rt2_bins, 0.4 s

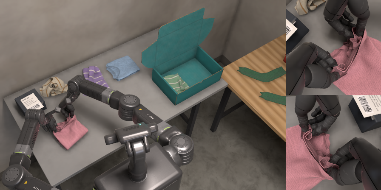R 606 9 46, -38 -7 -92, 64 71 -31, 0, tips 15 43 123, 21 57 127, 3 52 124, -13 56 123, -29 58 110. L 576 115 47, -36 -12 -92, -90 32 31, 0, tips 15 -44 124, 22 -59 125, 4 -57 124, -13 -56 122, -28 -58 110. Base. Camera -388 303 1560, 48 -36 -80, -57 -82 3

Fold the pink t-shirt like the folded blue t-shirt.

0 128 128 128 128 128 128 183 128 118 130 128 133 128 129 133 129 129 129 126 129 130 127 128 128 128 128 128 128 184 128 138 129 128 122 129 128 123 129 128 122 128 129 125 128 128 128 128
